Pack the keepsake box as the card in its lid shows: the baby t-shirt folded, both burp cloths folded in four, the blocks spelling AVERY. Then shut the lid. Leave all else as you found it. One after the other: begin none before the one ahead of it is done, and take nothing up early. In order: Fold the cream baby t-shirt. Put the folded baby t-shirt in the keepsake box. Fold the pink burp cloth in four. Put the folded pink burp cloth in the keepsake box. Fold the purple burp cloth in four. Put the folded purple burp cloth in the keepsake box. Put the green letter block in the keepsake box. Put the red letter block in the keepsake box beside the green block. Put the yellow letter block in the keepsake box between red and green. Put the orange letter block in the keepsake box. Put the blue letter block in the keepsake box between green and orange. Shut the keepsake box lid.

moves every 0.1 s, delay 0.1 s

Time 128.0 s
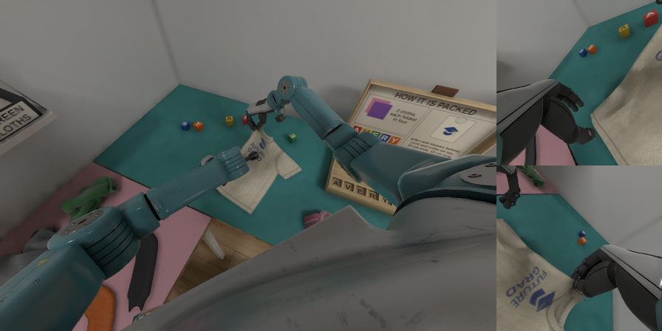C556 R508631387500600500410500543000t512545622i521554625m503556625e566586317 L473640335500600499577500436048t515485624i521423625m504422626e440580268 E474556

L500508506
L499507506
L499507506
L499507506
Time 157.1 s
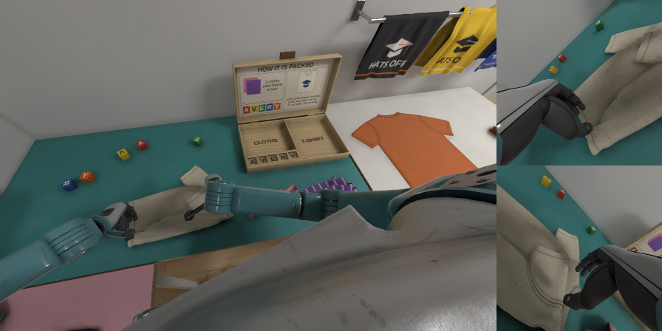C556 R473649321501600499469501595051t515514624i521580625m504580625e554605292 L408649296502600494533493406029t515475624i521432626m504431625e380570218 E474556

R500505500 L500505500
hold
hold
hold
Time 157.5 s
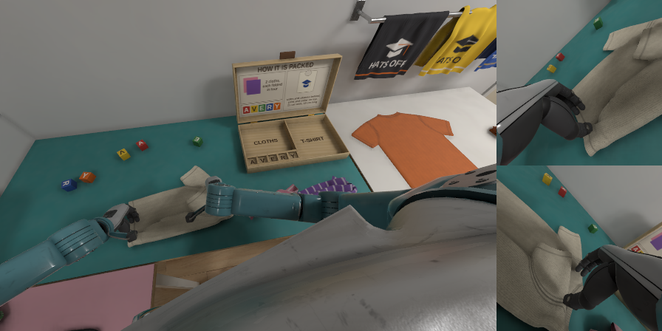C556 R473652321501600499469501595051t515514624i521580625m504580625e554605292 L408651296502600494532493406029t515475624i521432626m504431625e381571218 E474556

R501501500 L500501500
R502503501 L500503500
R502504502 L500505500
R502505502 L500505500
R502505501 L500505500
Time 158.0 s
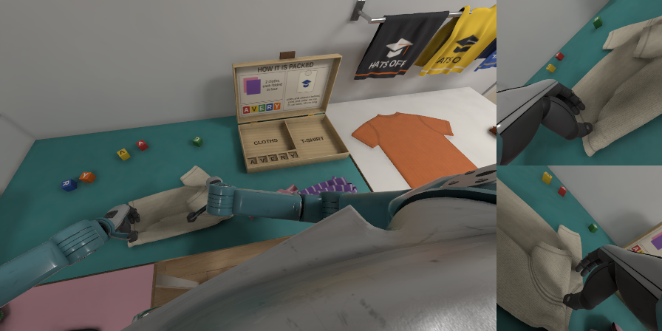C556 R473653321501600499469501595051t515514624i521580625m504580625e554605291 L408653296502600494533493406029t515475624i521432626m504431625e381571218 E474556

R502505501 L500505500
R501506501 L500506500
R500506500 L500506500
R500506499 L500505500
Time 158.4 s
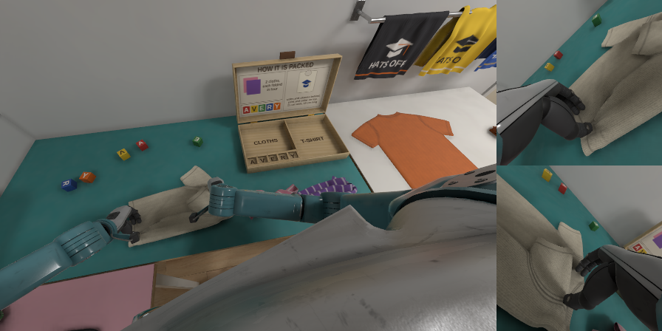C556 R474655321501600499469501595051t515514624i521580625m504580625e555605291 L408655296503600494533493406029t515475624i521432626m504431625e382572218 E474556

R500506500 L500505500
R500506500 L500506500
R500499500 L500500500
hold
